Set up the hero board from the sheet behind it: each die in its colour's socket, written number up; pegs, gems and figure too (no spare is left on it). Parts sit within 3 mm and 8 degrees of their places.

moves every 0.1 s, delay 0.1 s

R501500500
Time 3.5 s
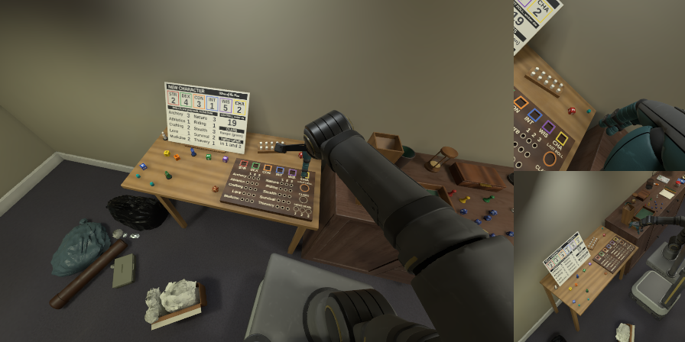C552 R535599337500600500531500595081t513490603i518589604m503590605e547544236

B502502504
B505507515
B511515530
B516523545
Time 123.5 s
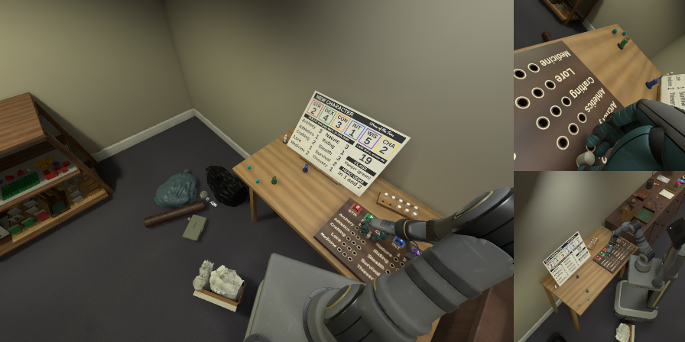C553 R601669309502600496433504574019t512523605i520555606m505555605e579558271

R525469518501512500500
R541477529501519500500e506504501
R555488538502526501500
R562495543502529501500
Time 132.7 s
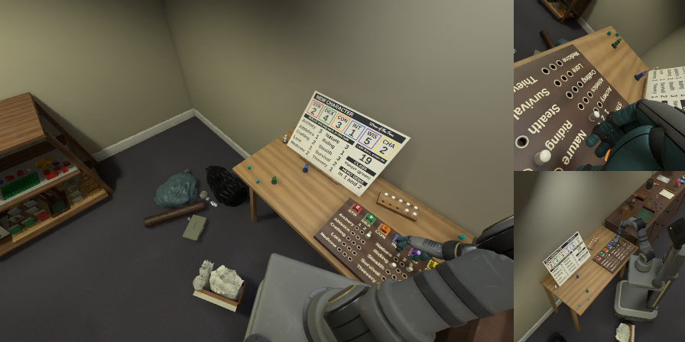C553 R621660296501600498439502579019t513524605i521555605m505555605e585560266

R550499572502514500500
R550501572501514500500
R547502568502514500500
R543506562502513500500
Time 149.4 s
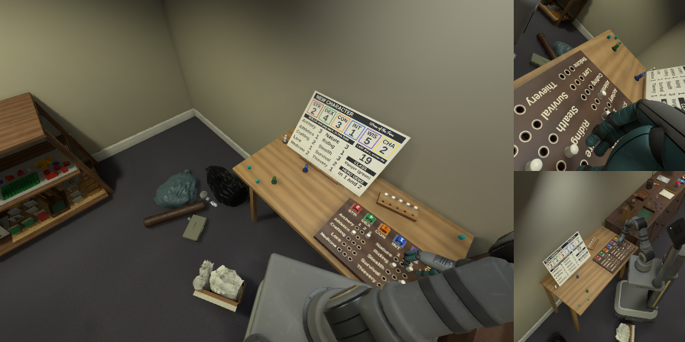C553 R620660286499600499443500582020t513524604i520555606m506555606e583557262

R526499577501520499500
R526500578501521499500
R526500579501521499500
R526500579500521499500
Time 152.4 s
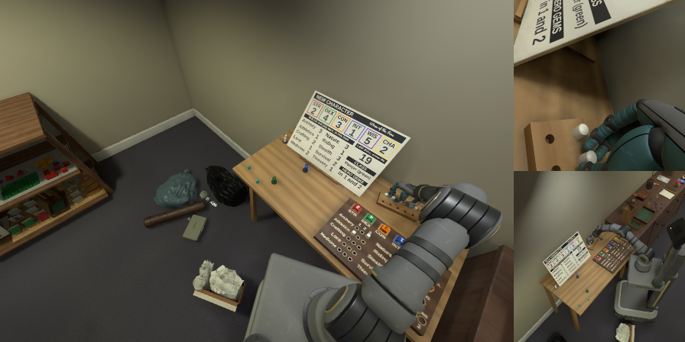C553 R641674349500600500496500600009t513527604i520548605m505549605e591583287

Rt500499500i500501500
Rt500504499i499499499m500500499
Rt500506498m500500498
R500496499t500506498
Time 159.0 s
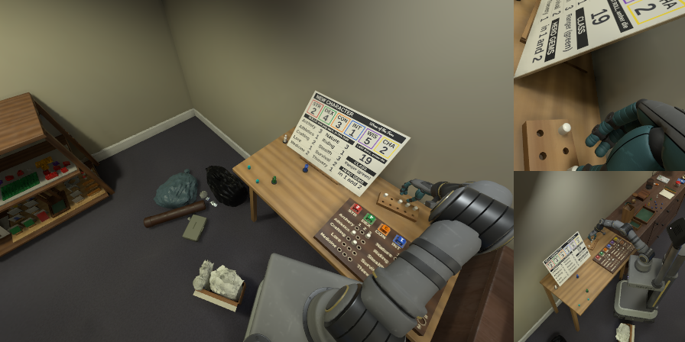C553 R645664344499600500494500600020t513523605i521555606m505555605e592580284

R503515502
R501508500
hold
hold
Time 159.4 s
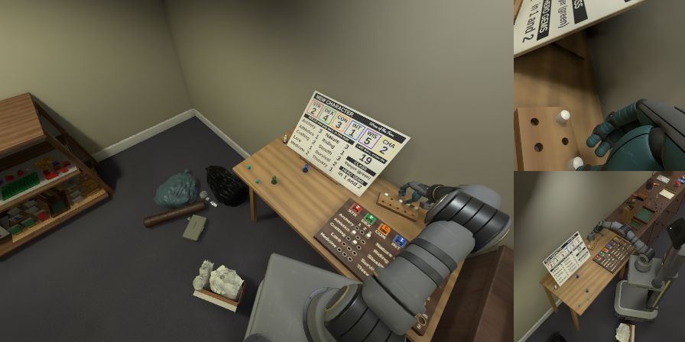C553 R647669345499600500496500600020t513523605i520555605m505555605e593583285

hold
hold
R499505500
R499511499
R499515499
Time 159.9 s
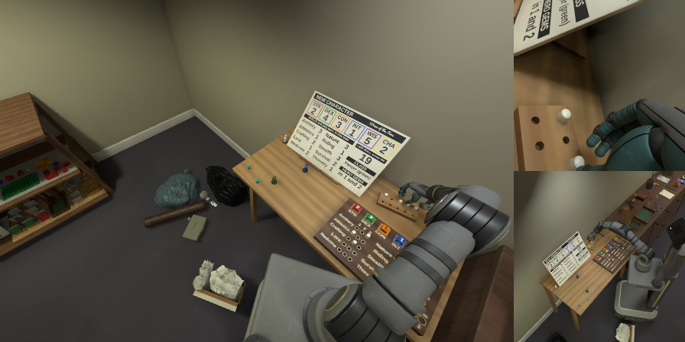C553 R646670345500600500496500600020t513523605i520555605m505555605e593583285

R500514499
R500509500
R500505500
hold
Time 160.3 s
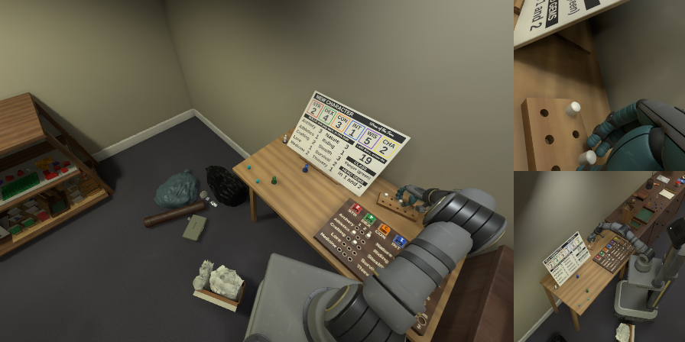C553 R646674345499600500496500600020t513523605i520555605m505555605e594585285

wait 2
Rt500507499i500497500m500495500
hold
Ri500497500m500495500
Rt500504500i500496500m500495500
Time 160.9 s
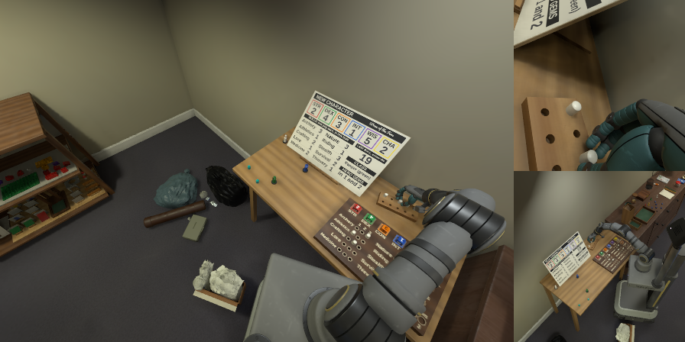C553 R646674345500600500496500600011t513528604i520553605m505551605e594586285

Rt500503500m500495500
Rt500499500i500496500m501500500
Rt500502499i500501500m500499499
Rt500507498i500499499m500497498
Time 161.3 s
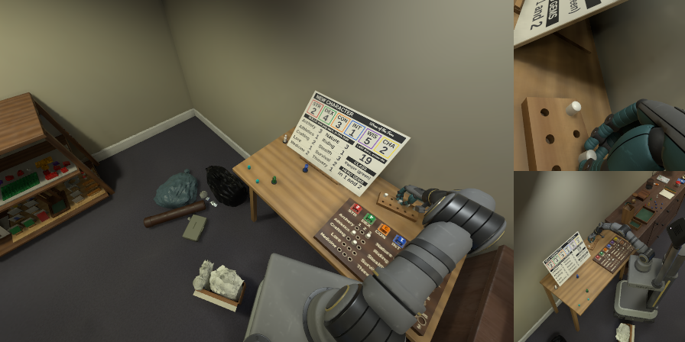C553 R646674345500600500496500600009t513529605i520550605m505549606e594586285

R500497500t500506499
R500490500t500505499
R500479499
R499468498
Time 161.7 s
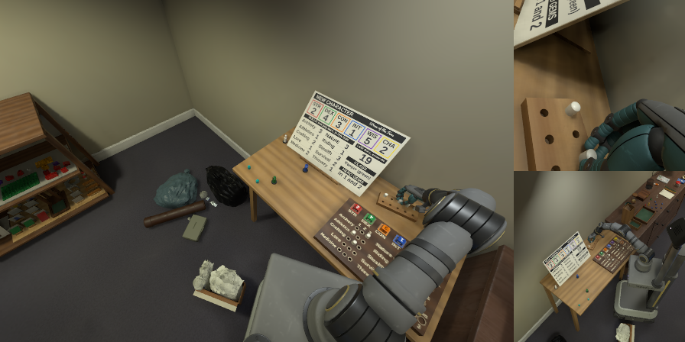C553 R646673345500600500496500600007t513530605i520551605m505549605e593584285

R493464488500497500500
R484466473500493500500
R474474454500487500500e488459473
R466484438500483500500t500505498e488459466
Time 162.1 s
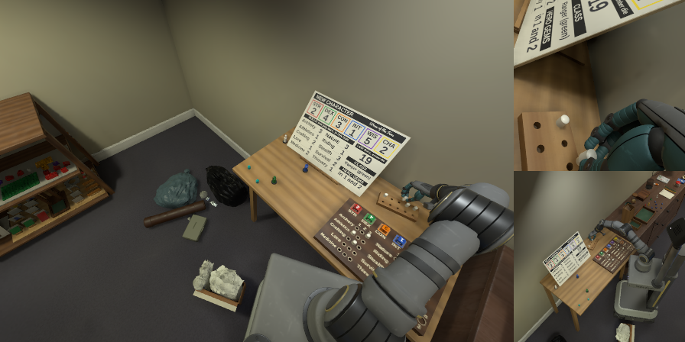C553 R644662340500600500492500600007t513530605i520551605m505549605e589574281

R461493429500480500500e488463464
R458498424500479501500e487467466
R457500423500479501500e486472468
R456500422500478501500e486475470
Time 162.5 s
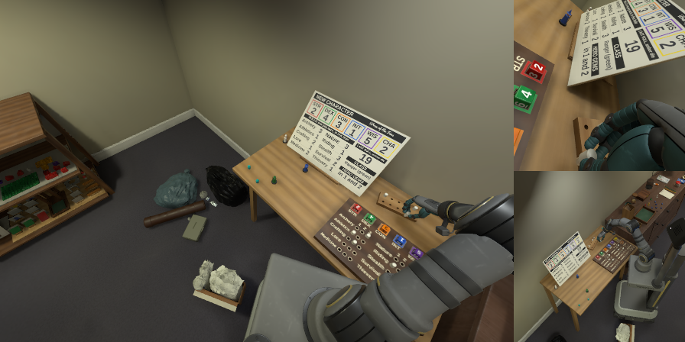C553 R632659318500600501471499596007t513531604i520551605m505549605e585562269

R456500422500478501500
R456500422500478501500
R458501424499479501500
R460502428499480501500
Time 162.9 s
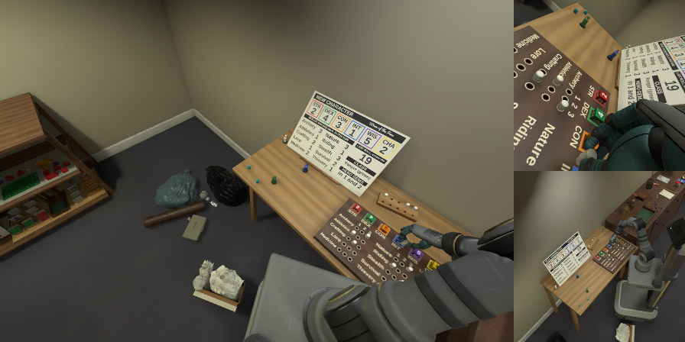C553 R618659293500600501450499586007t513531604i520551605m505549605e580555261

R466509439499483501500
R474518454500487501500
R483525471500492501500
R492526485
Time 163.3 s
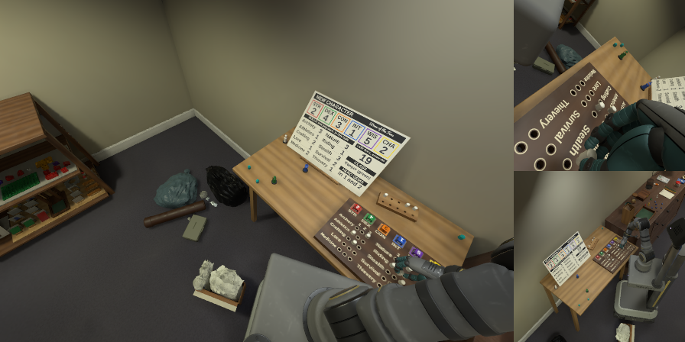C553 R607663274500600501435499576007t513531604i520551605m505549605e580554257

R497520494499498500500
hold
hold
hold
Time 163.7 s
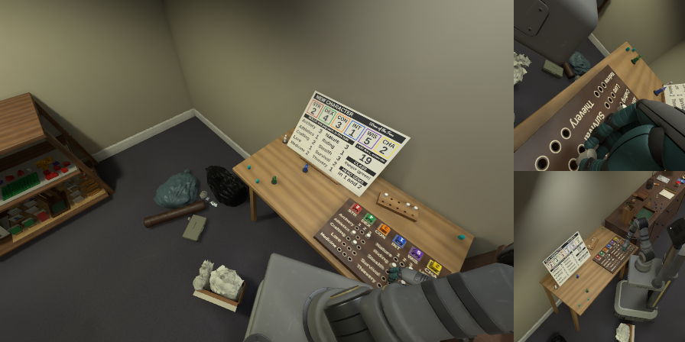C553 R606669271500600501433499574007t513531604i520551605m505549605e583557257

hold
R501501501499500500500
R502502501498500500500
R502503501
R501503501
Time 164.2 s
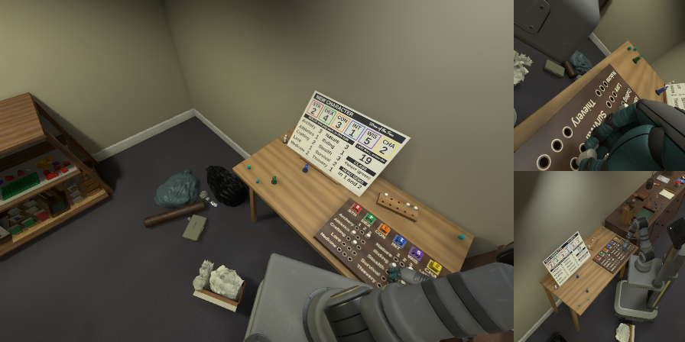C553 R606669271500600500433500574007t513531604i520551605m505549605e584557258

R500503500
R500504500
R500505500
R500506500
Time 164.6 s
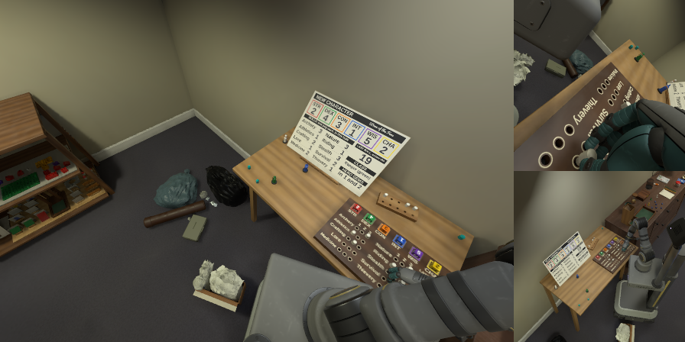C553 R606670271500600499433500574007t513531604i520551605m505549605e585558258

hold
hold
R500501501
hold
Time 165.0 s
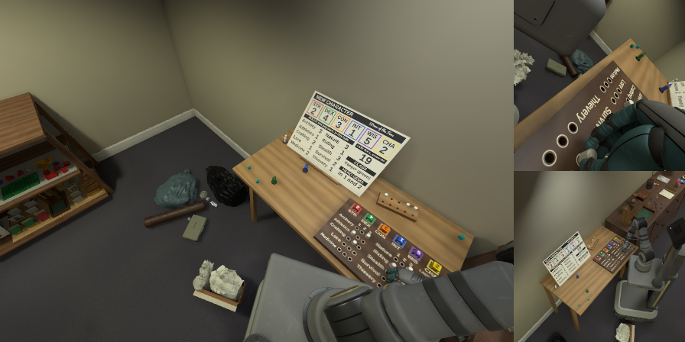C553 R606672271500600499433500574007t513531604i520551605m505549605e585558258

hold
hold
R500502500t500502500m500498500
R500504500t500501500i500499500m500499500
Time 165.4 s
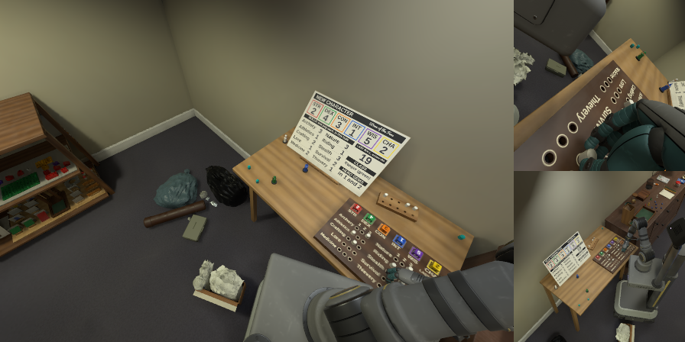C553 R606672271500600499433500574007t513531604i520551605m505549605e586559258

Rt500499500i500501500m500501500
Rt500499500i500502500m500502500
R500501501t500498500i500503500m500503500
Rt500497500i500504500m500503500
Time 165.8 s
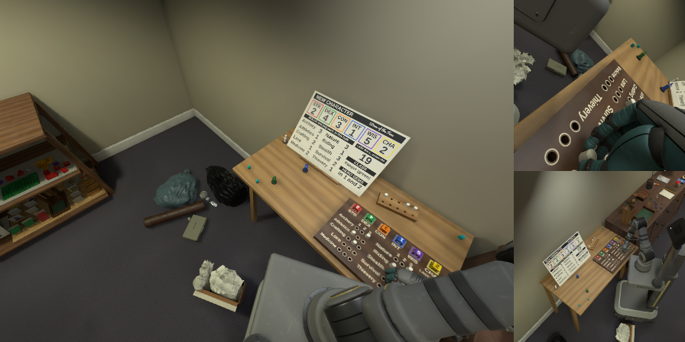C553 R606673271500600499433500574009t513529604i520552605m505550606e586559259

Rt500496500i500502500m500504500
Rm500504500
Rt500497500
R501498500
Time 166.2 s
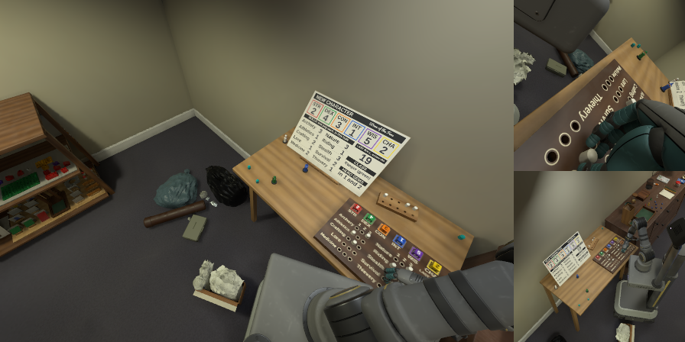C553 R606673271500600499433500574017t513525605i520555605m505555606e586559259

R501490500
R501479501
R503468506500502500500
R509462514500504500500
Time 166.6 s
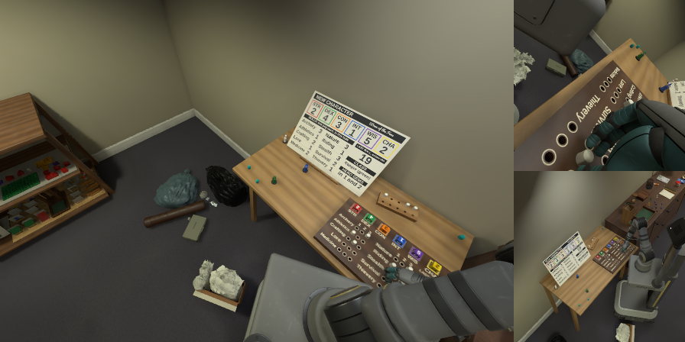C553 R606670271500600499433500574019t513524605i520555605m505555606e583556258

R520468531500509500500e486491500
R532479548500513500500e498501507
R540490561500517500500e510510514
R544496568500519500500e515515520
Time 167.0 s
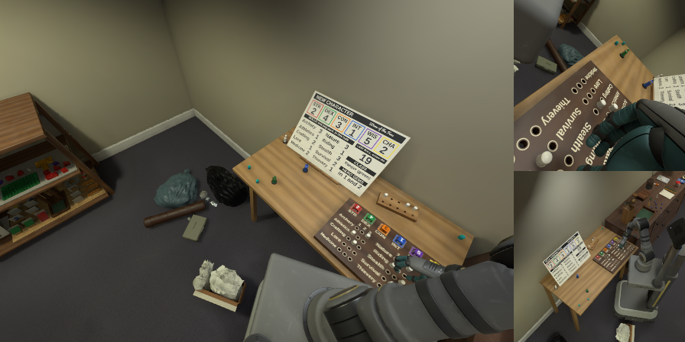C553 R613660281500600499441501581019t513524605i520555605m505556606e580555260

R546499570501520500500e518518522
R546500571501520500500e518521524
R546501571501520499500e518524525
R546501572501521499500
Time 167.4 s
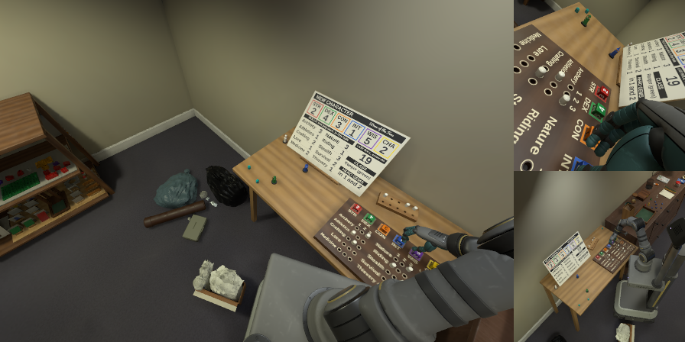C553 R626659300499600499457501590019t513524605i520555605m505556606e584560265

R547501571501521499500
R546501570501520499500
R544503566501519499500
R539506560501517499500
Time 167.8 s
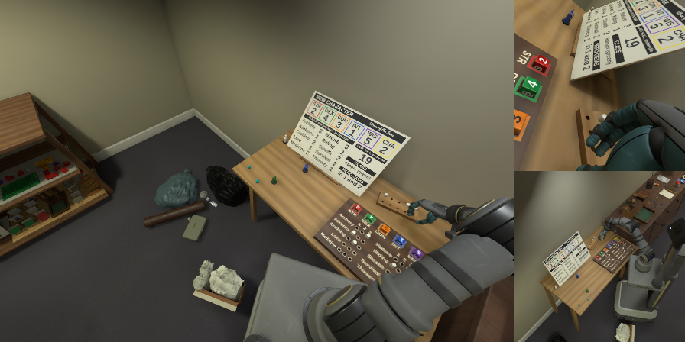C553 R642659326499600499481501598019t513524605i520555605m505556606e591572277

R530515546501513499500
R520523531501509499500
R511527516
R505524507500503499500
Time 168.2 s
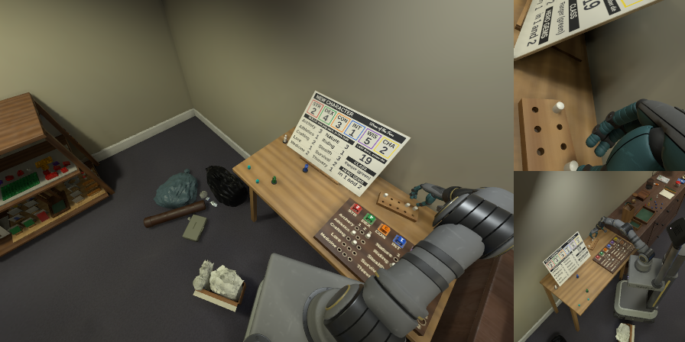C553 R652664340499600500495500600019t513524605i520555605m505556606e594584283

R501515502
hold
R500502500
hold
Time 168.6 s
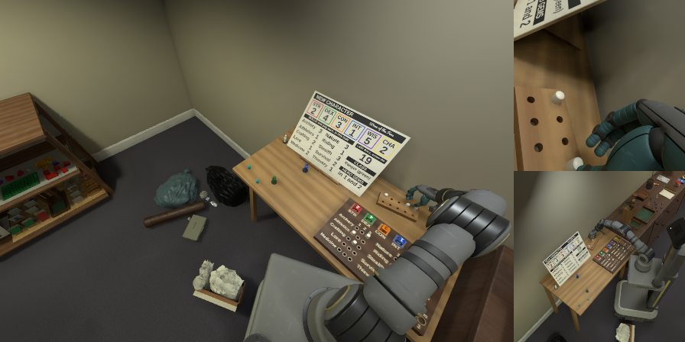C553 R652669341500600500497500600019t513524605i520555605m505556606e595586284

hold
R500506499
R500511498
R500515499
R500514499
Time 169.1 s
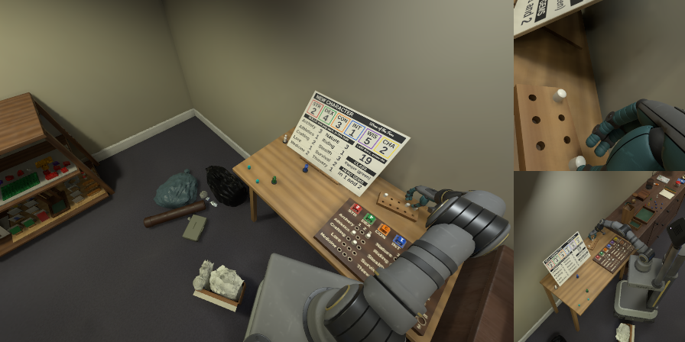C553 R652670341500600500496500600019t513524605i520555605m505556606e595586284

R500510500
hold
hold
hold
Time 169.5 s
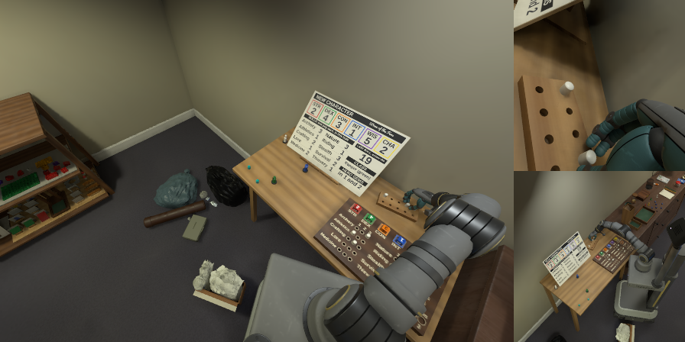C553 R652674341500600500497500600019t513524605i520555605m505556606e596589284

hold
Rt500505500i500497501m500494500
hold
Rt500505500i500496500m500494499
Rt500505500i500494500m500494500
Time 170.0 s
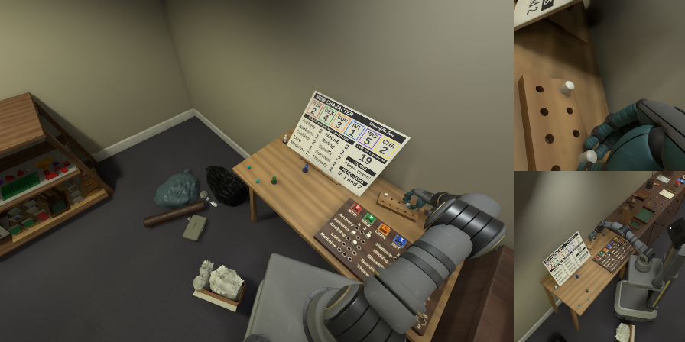C553 R652674341500600500497500600011t513528605i520552606m505550606e596589284

Rt500505500i500494500m500494500
Rt499500500m500499500
Rt500505498i499498498m500499498
Rt500507497m500498497
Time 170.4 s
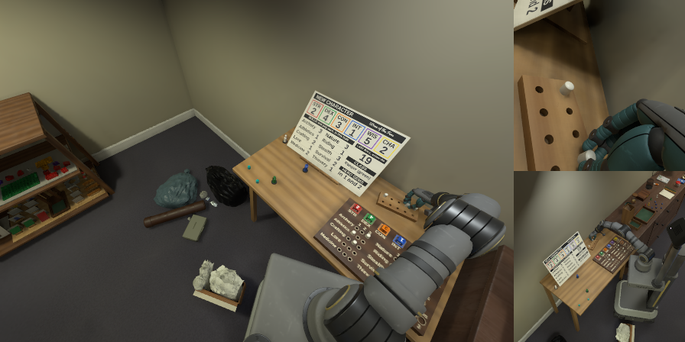C553 R652674341500600500496500600007t512528605i521548606m506548606e596589284

R500497500t501509498i499497499m500496499
R500490500t501506498
R499479500t501506499e497486495
R497468499500499500500m499496498
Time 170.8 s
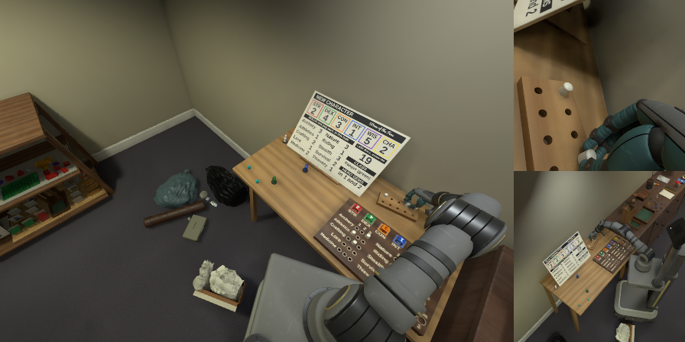C553 R652672341500600500496500600006t513530605i521549606m506547606e596587284

R487463494500495500500
R472465486500488500500
R453474476500481500500
R438485468501475500500t500507498
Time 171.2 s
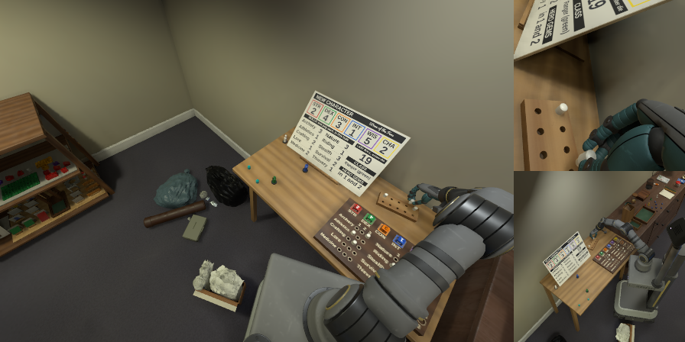C553 R645661338500600500487500599006t513529605i520549606m505547605e591576280

R428493462501471501500
R423498460501469501500
R421499459500468501500
R420500459500467501500
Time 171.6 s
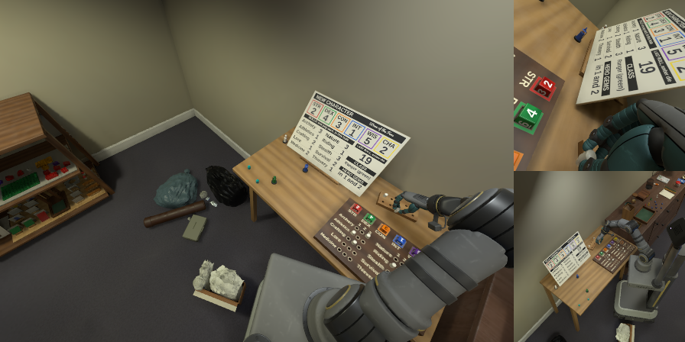C553 R622659325500600501456499590006t513529605i520549606m505547605e583563274

R420500459500467501500
R420500459500467502500
R423501460500469502500e474479482
R427502462499470501500e475482483
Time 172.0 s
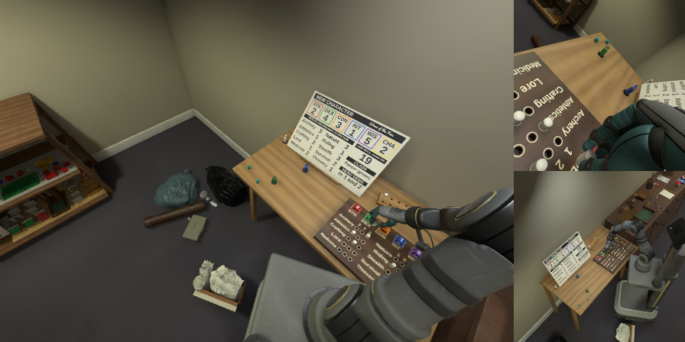C553 R596659312499600502427498568006t513529605i520549606m505547605e574554268

R438508468499475501500
R453518476499480501500
R470525485500487501500
R485526492
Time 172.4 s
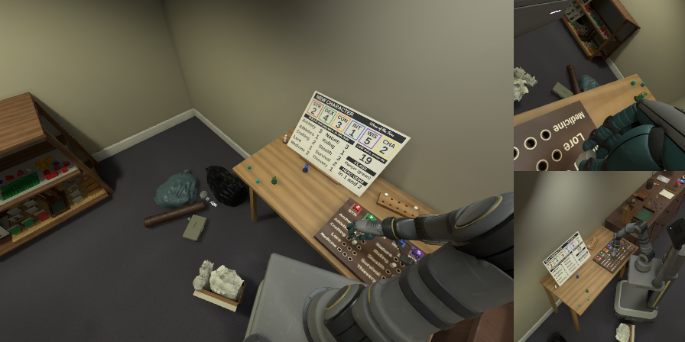C553 R580663304499600501413498550006t513529605i520549606m505547605e570551266

R494520497
hold
hold
hold
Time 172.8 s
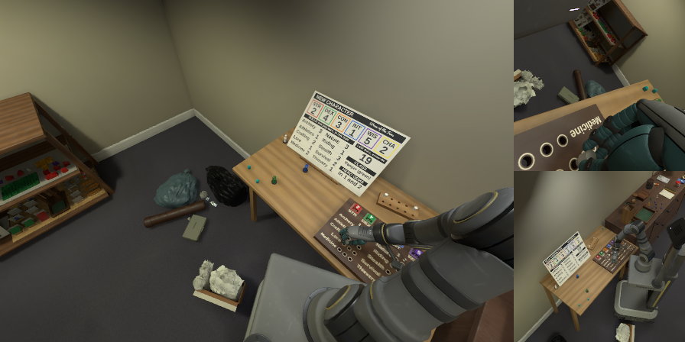C553 R578669302498600501412498547006t513529605i520549606m505547605e574554269

hold
R500500501497500499500
R500501502495500498500
R500501502495500498500
R501502501
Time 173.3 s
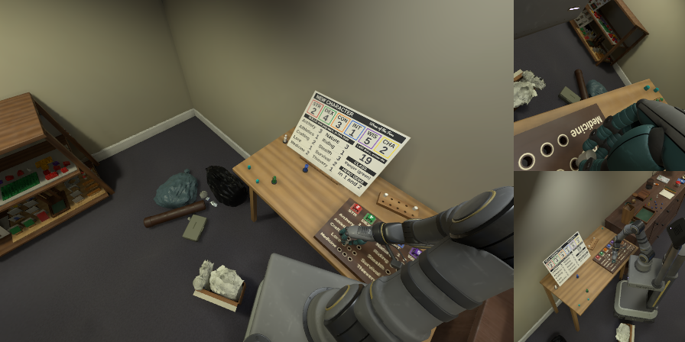C553 R578669303500600498412501547006t513529605i520549606m505547605e573554270

R500503500
R500504500
R500505500i499496498m500498499
R500506500
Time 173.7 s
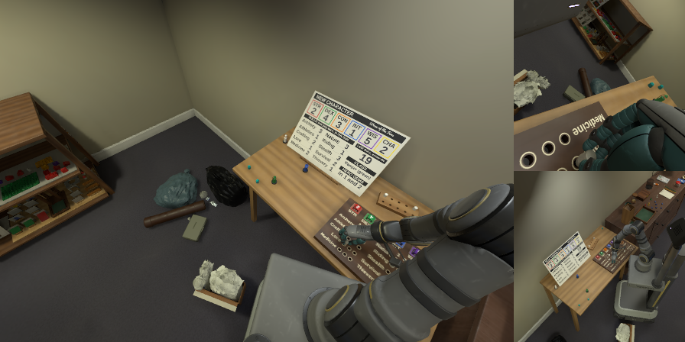C553 R578670303500600496412502547006t513529605i520549606m505547605e573554270

hold
hold
hold
hold
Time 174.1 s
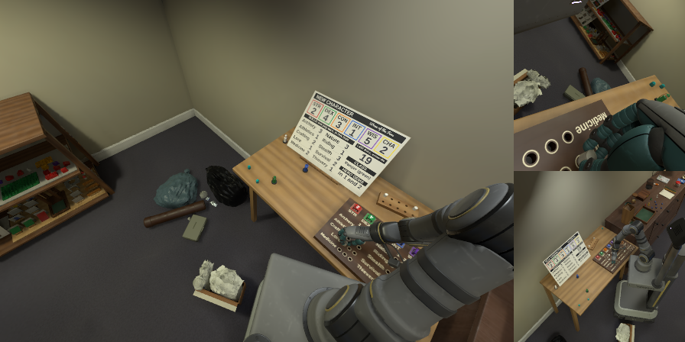C553 R578671303500600497412502547006t513530605i520548605m505547605e574555271

R501503500t500504499i499498499m500499499
R501505501t501500500i500500501m500499500
R501505501t500499500i500501500m500501500
Rt500498500i500501500m500502500
R500501500t500498500i500502499m500503500
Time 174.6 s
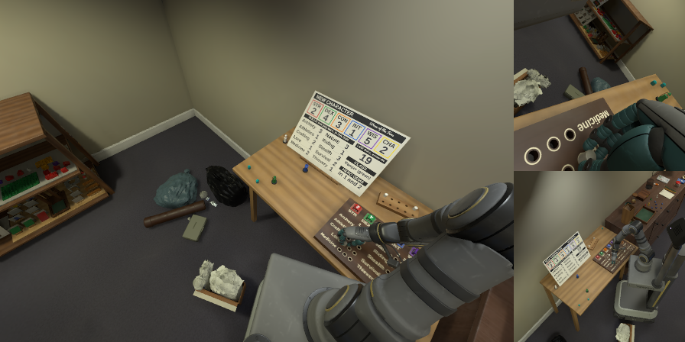C553 R578673303500600496412502547008t513528605i520550606m505548606e575556271

Rt500497500i500503500m500503500
Rt500495500i500506500m500506500
Ri500504500
Rt500498500
